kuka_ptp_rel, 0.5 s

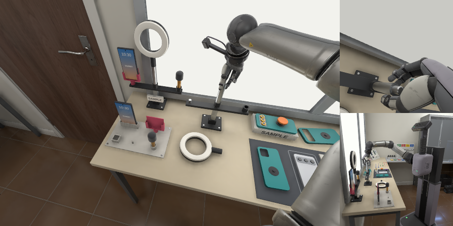R joints 139 47 44 82 105 84 -105, 532 -280 1014, -21 27 -94, 58 -74 -34, 23, tips 12 21 104, 21 57 106, 5 57 105, -9 34 50. Torso joints 690. Base. Head -10 48. Camera 128 -16 1361, 66 -12 -74, -17 -98 0

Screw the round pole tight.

PTP_REL {A1 -4.78, A2 3.86, A3 7.21, A4 -3.07, A5 4.78, A6 -4.14, A7 -44.97}
GRIP(23.4)
SET_index({index_x -1.0, index_y 0.4, index_z 0.0})
SET_ring({ring_x 0.0, ring_y -0.1, ring_z 4.0})
